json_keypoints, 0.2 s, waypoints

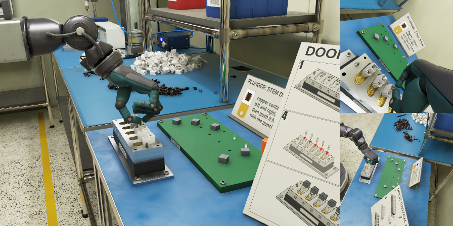R 694 -116 76, -4 -31 -95, 100 0 -4, 0, tips 17 39 104, 19 56 103, 7 35 82, -9 30 74, -18 31 66. Base. Camera 504 -839 368, 31 89 -34, 94 -34 -4
{"arm": {"points": [698.8, -79.5, 189.9, 684.1, -116.3, 76.2, 704.0, -116.3, 75.4], "thumb": [17.2, 39.1, 103.7], "index": [19.2, 56.2, 103.4], "middle": [6.8, 34.7, 81.8], "ring": [-8.6, 30.2, 73.5], "little": [-17.9, 31.2, 66.0]}, "base": [0.0, 0.0, 0.000]}

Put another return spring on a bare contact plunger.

{"arm": {"points": [697.4, -78.3, 187.6, 684.1, -116.3, 74.1, 704.1, -116.3, 73.5], "thumb": [17.3, 39.8, 103.3], "index": [19.2, 56.2, 102.4], "middle": [6.8, 35.8, 84.7], "ring": [-8.4, 30.3, 75.2], "little": [-17.7, 31.6, 68.8]}, "base": [-0.2, 0.0, 0.000]}
